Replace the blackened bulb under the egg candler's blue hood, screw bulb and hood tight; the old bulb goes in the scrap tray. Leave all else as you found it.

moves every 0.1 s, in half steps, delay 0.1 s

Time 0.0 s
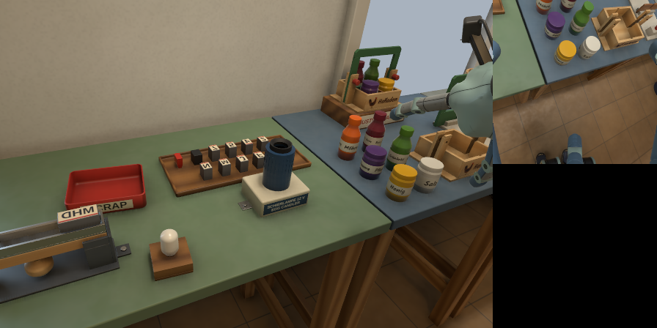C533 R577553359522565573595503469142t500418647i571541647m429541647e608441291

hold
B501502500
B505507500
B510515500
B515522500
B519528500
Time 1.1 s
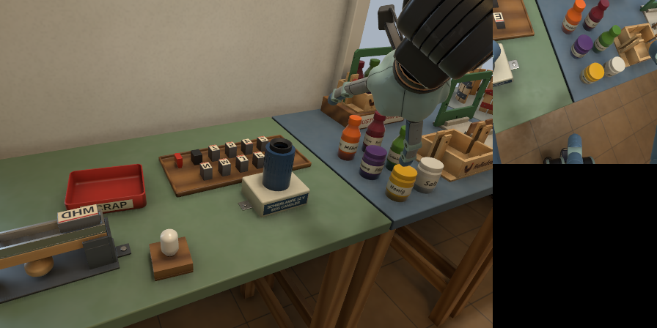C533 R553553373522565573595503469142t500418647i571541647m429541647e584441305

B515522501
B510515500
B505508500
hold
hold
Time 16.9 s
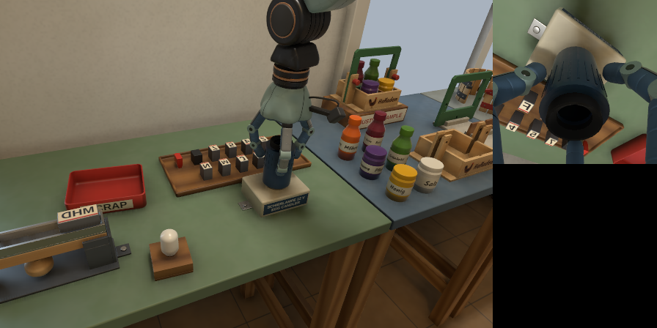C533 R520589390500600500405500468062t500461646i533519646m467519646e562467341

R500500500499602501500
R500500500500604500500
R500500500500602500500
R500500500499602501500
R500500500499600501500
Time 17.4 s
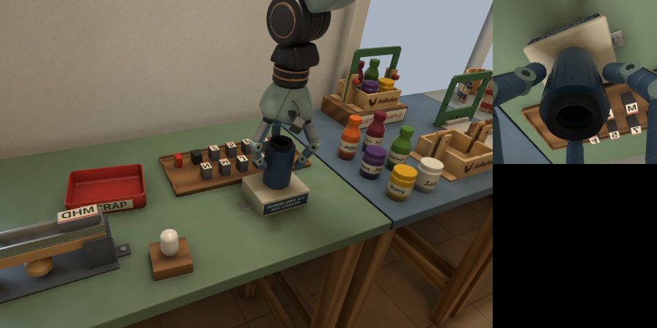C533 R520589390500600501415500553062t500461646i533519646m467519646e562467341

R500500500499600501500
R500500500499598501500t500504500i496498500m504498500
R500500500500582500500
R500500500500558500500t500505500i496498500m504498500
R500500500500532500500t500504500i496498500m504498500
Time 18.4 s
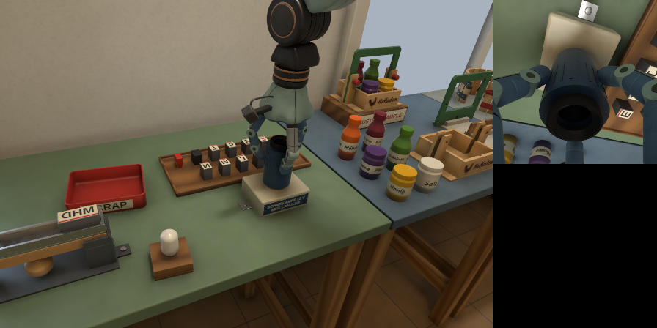C533 R520589390500600500471500596050t500466646i528517646m471516646e562467341

R500498500501396499500i464477477
R500498500500400500500
R500498500500400500500
R500498500501398499500
R500498500501398499500
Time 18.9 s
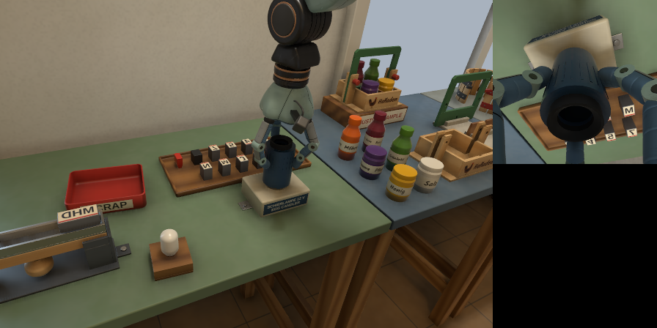C533 R521589390500600500402500522048t500468646i527517646m472516646e562467341

R500498500500398500500
R500498500500400500500
R500498500503398500500
R499498499503398500500
R500498500500398500500
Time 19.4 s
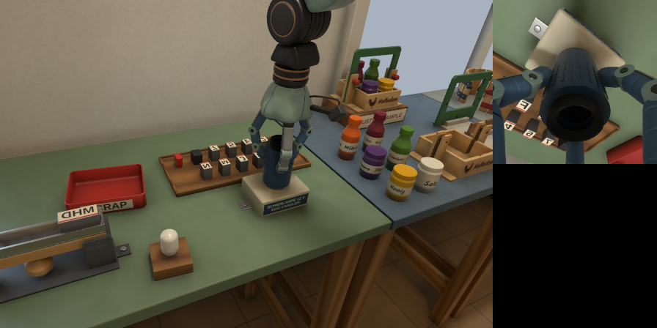C533 R521589390500600500426500433048t500468646i527517646m472516646e562467341

R500498500500396500500
R500498500501396499500i465476477m537480477
R500496500503400500500
R500494500501402501500
R500492500500418500500
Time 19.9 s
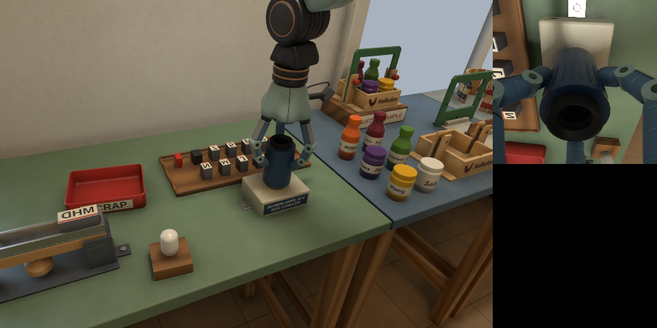C533 R520588390500600500503500400048t500468646i528517646m473517646e562467341

R500492500500440500500
R500496500500468500500
hold
hold
R500490500500506500500
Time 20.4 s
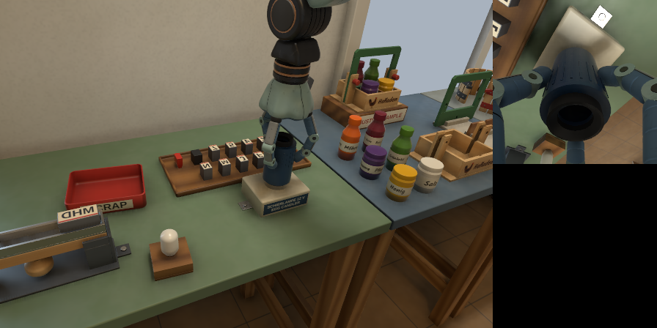C533 R521587390500600500548500412048t500468646i528516646m473517646e563466341

R500478500500516500500
R500462500500530500500
R501448499500542500500m534479479
R506440500500554500500
R514442502500568500500
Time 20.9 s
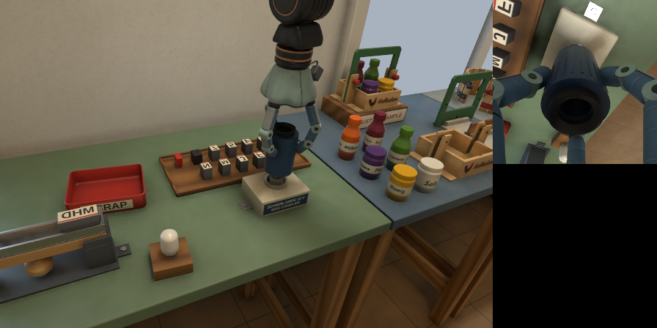C533 R521579390500600500529500404048t500467646i528518646m475517645e565462338

R527462505499576501500i465474476m532481480
R539482508499582501500
R550502507499586499500
R557512511499590499500
R560518510500592500500i465473476
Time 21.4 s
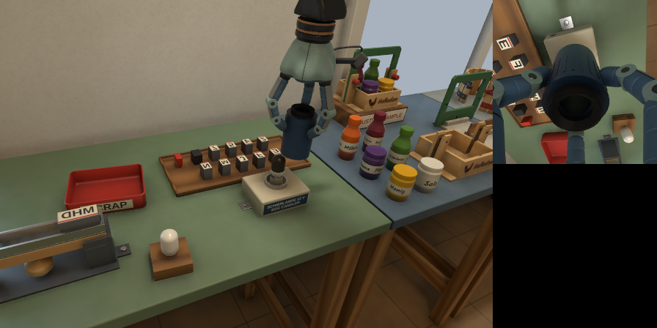C533 R531572391500600500450500413048t500467646i528518646m475516645e573457336

R560520510500592500500
R560520510500596500500
R559520509500594500500
R556524509500596500500i465472476
R546528509500592500500
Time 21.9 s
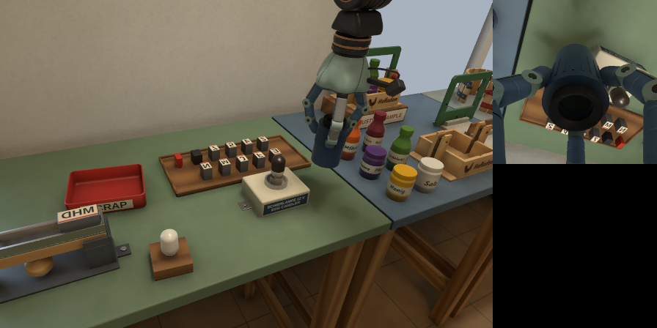C533 R546577394500600500403500476048t500467646i528518646m475516645e578456337

R534538506499594499500
R520546504500594500500
R511556502500594500500
R504558501500588500500m531481481
R500554500500572500500
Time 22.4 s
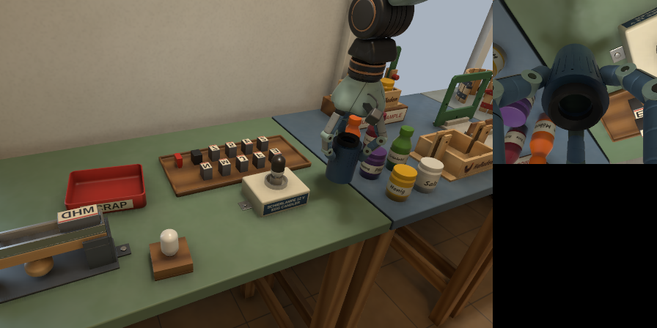C533 R554588396500600500419500559048t500467646i529517646m476516645e579460343

R499548499500556500500
R500534500500534500500t500531485i465472475m530481482
R500526500501518501500t500524490i472478483m524486488
R500516500501508501500t500509497i490492496m509495497
R500514497t500499500i500501500m499501500
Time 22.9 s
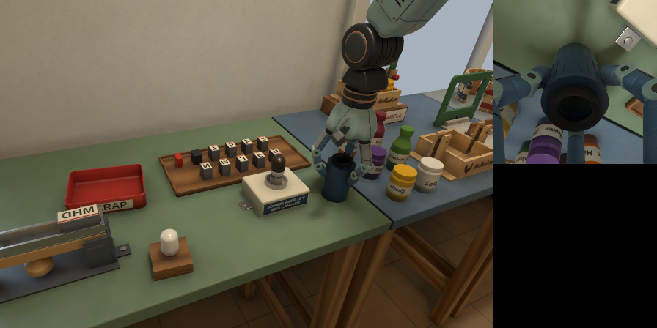C533 R554599396500600500454499589048t500466646i529516646m476516645e577467348

R499514499t500497500i502502500m497501500
Rt500496501i503503501m496502501
Rt500492501i507504501m490504501
Rt500492501i506503501m490504501
Rt500496500i503502500
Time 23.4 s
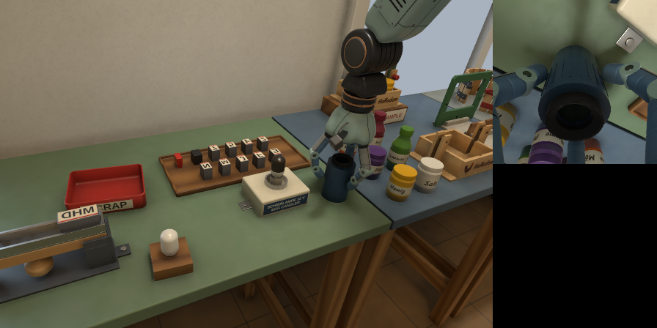C533 R554601396500600500455500589059t500461646i534520647m471519646e576468349

R500500500i501500500m497501500
R500496500500506500500t500501500
R500486500500516500500
R500470500500534500500
R500450500499554501500
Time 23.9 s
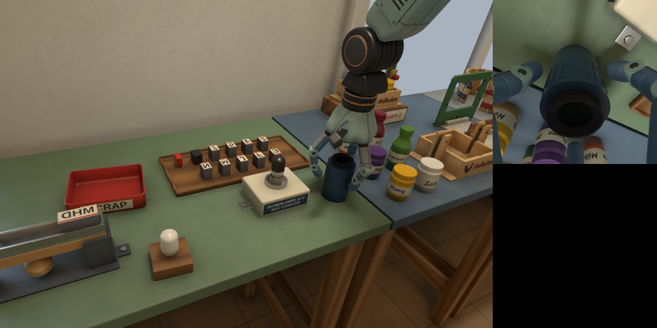C533 R554599396500600500459500591069t500457647i537521647m464522646e577467348

R497438497499572501500
R491434498500586500500
R477442496500590500500t500512500i490494500m510494500
R460458494499588501500t500505499i494497499m505497499
R446476492499586501500t500503500i497498500m502498500
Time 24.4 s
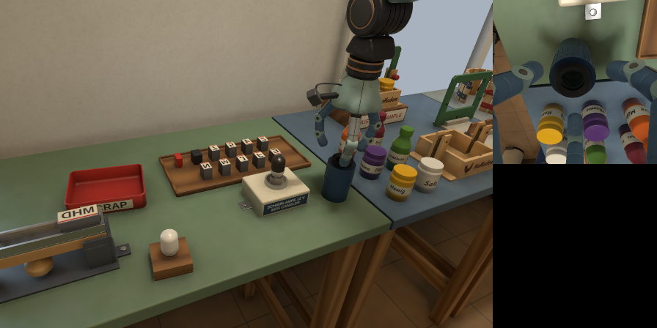C533 R551584395500600501526499596064t500460647i535520647m465520646e579458341

R434490490499582501500t500504500i496498500m503498500
R428496487497582500500t500504500
R428496487499582501500t500505500
R430500486500584500500t500503499i496498498m503498499
R436504488500584500500t500510497i488493495m511493496
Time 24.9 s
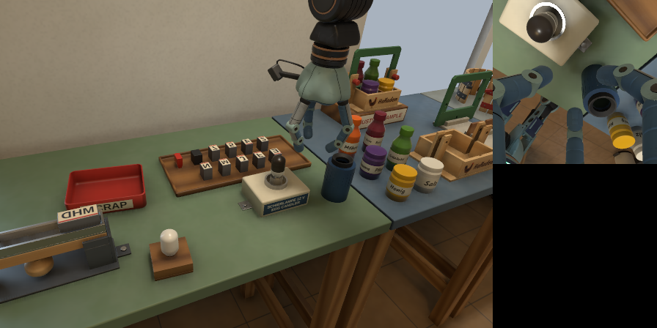C533 R532580392500600500591500542048t500468646i528516647m472516646e569461339

R444512491499586501500t500504500i496498500m503498500
R461522492500588503500t500502501m501499502
R477530496501588501500t500501502i501500503m500500503
R489538498500576500500t500503501i498499501m502499501
R497540500500558500500t500504500i496498500m505498500
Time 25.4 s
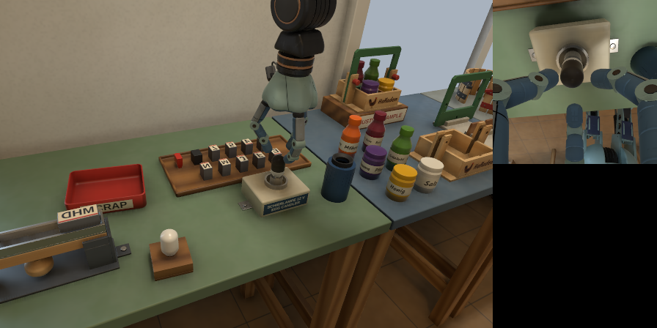C533 R521585390500600500596500471037t500474646i523513646m476513647e564465340

R500534500500538500500t500505500i496497500m505497500
R500524500500520500500t500505500i496498500m505497500
R500516500501508501500t500505500i496498500m505497500
Rt500499500i498499500m505497500
R501504499i501500500m505497500
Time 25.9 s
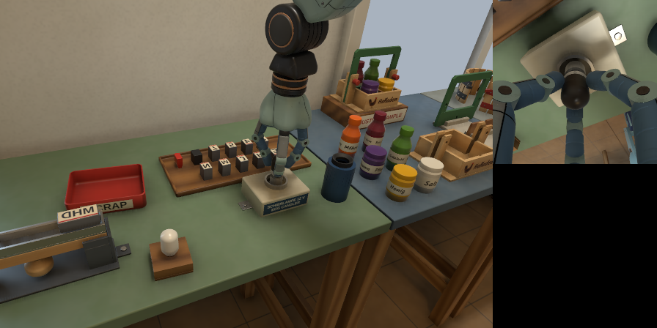C533 R520593390500600500581500442024t500480647i518511647m483510647e561469342

Rt500506498i494496497m505497497
Rt500514495i486492493m512494493
Rt500516494i484491492m514492492
Rt500514494m514492492
Ri486490492
R501500499499488499500
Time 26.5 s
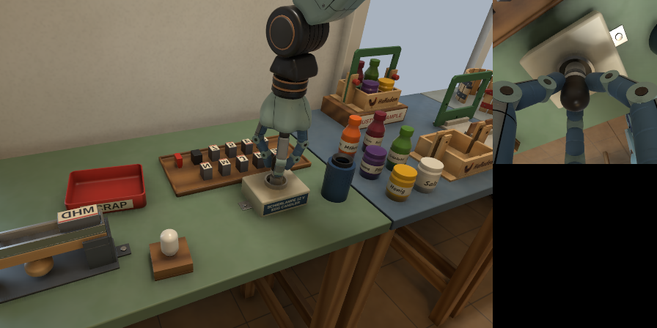C533 R520593390500600501581501442021t500481647i516510646m485509646e561469342

R501500499499466499500
R501500499500440500500t500514493i485489491m515491491
R501498499500416500500t500516493i484486490m518491490
R501498499500402500500t500517491i483484488m520491488
R501500499500396500500t500518491i482484488m521491487
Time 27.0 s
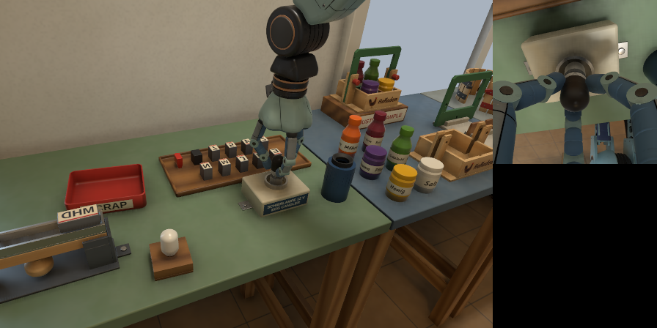C533 R521593390500600500598500479021t500481647i515511646m484507646e561469342

R501498499501396499500
R500498500501396499500m520490488
R500498500500398500500
R501498501500396500500
R500498500501396499500
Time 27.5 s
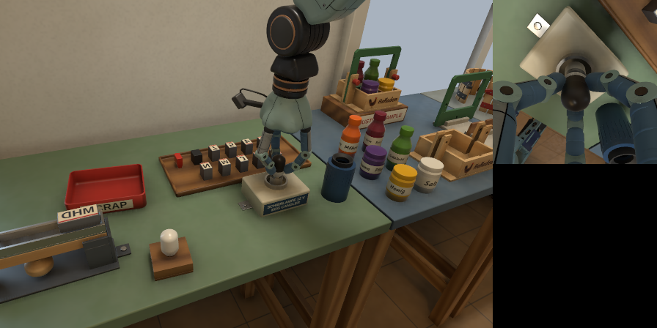C533 R521593390500600500572500569020t500482646i516510646m486509646e562469342

R500498500501398499500
R499498501500396500500
R499498501500396500500i481484487m519488488
R499498499501396499500
R499498499501398499500
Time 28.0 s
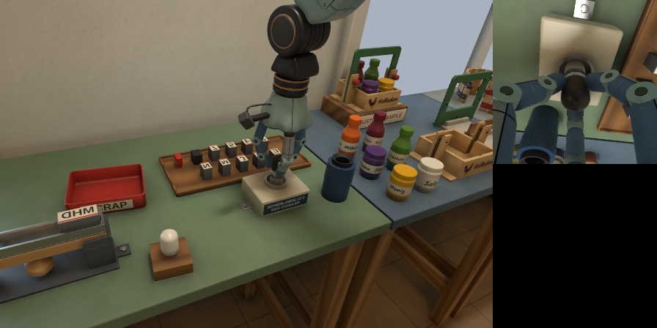C533 R521593390499600500483500598020t500482646i516510646m486509646e562469343

R499498499500396500500
R499498499500396500500
R499498499501398499500
R499500499501396499500
R499500499501396499500
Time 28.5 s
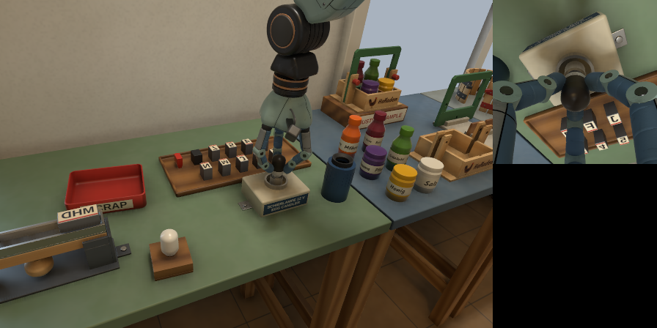C533 R521593390500600500409500542020t500481646i516510646m485509646e561469343

R500498497500396500500
R500498497500398500500
R500498497501398499500
R500498497501396499500
R500498497500398500500
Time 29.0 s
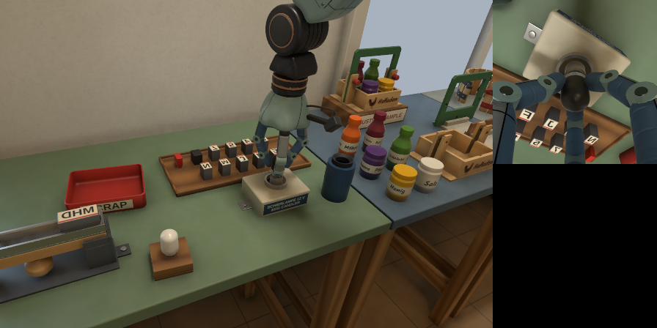C533 R520592390500600500415500448020t500481646i516510646m485509646e561469342

R500498497500398500500
R501498496500398500500
R501498496500398500500
R503500497500396500500
R501498499500408500500t500509496i490492495m510494495
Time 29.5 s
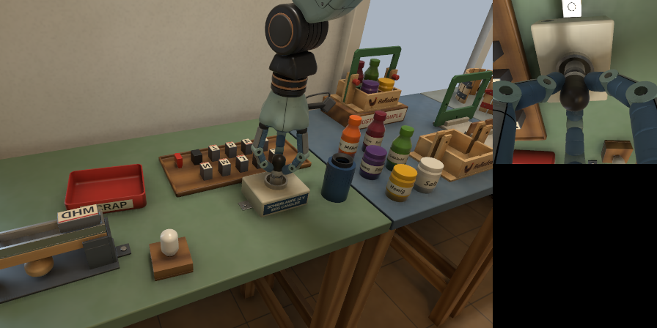C533 R520592390500600500504500400020t500481646i517509646m486508646e561469342

R501498499500428500500t500500501i499500500m500500501
R501500499500456500500t500498500i502501500m498501500
Rt500496500i503502500m497502500
R501500501500520500500t500496499i505502500m494504499
R501500501500566500500t500496499i504502500
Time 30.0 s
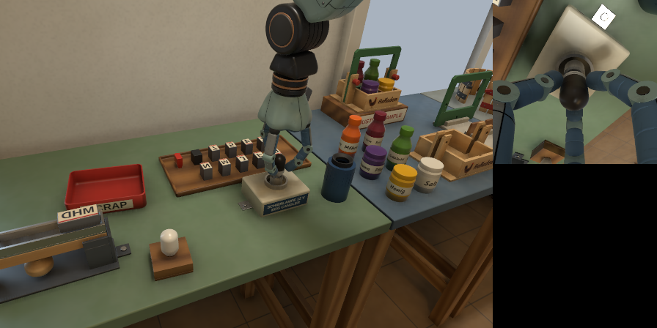C533 R520592389500600500546500411027t500477647i519511646m483510646e561469342

R501500501500596500500t500498500i502501500
R500500500500604500500
R500500500500608500500
R500500500500608500500m500500501
R500500500500604500500
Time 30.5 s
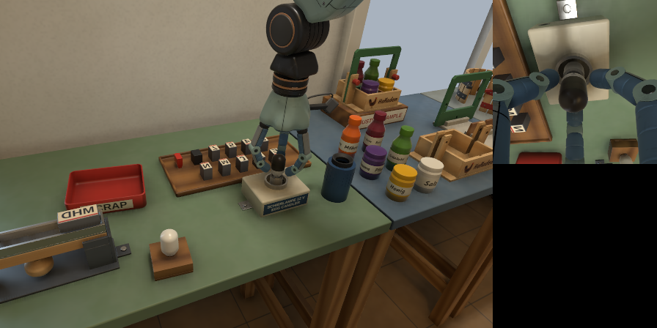C533 R521592390500600500468500405035t500474647i522512647m478512646e561469342

R499500501499604501500
R499500501499608501500
R500500500500604500500
R500500500500606500500
R500500500500608500500
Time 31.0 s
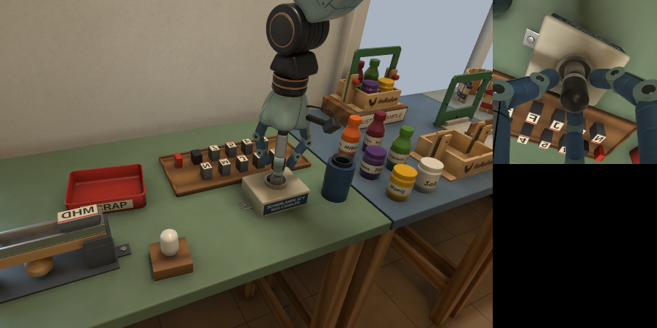C533 R520592390500600500401500484035t500474647i522512647m478512647e561469342

R500500500499606501500
R500500500499606501500
R500500500500606500500t500501500
R500500500500606500500
R500500500499608501500
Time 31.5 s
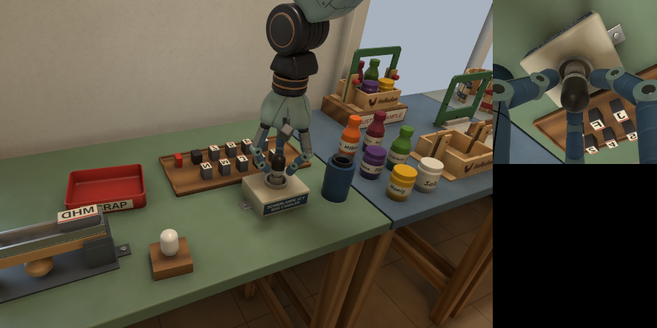C533 R520592390500600500433500574034t500475647i522512647m478512647e561469342

R500500500499608501500
R500500500500606500500
R500500500500606500500
R500500500500608500500
R500500500499604501500
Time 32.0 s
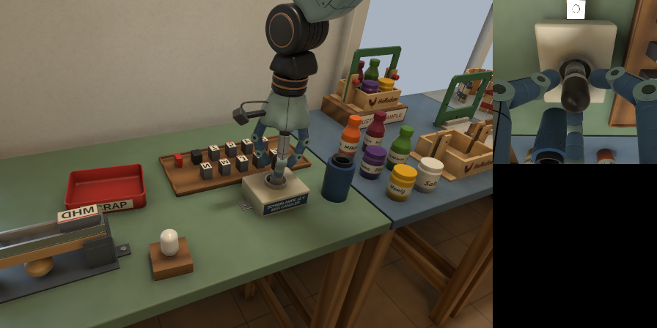C533 R520592390500600500518500598034t500475647i522512647m478512647e561469342

R500500500499594501500t500506500i496498500m505497500
R500500500500574500500
R500500500500548500500t500506500i496498500m505497500
Rt500506500i496498500m506497500
R500500500500504500500t500501499i498499500m502499499
